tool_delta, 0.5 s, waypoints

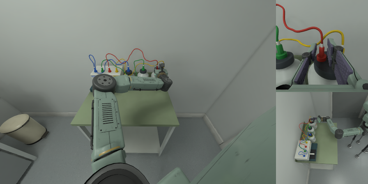R 163 345 708, -3 1 100, 100 -3 3, 26. Base. Head -30 41. Camera 556, 0 66 75, 100 0 0

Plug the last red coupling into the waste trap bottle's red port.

R516501415500500500543 B500500500
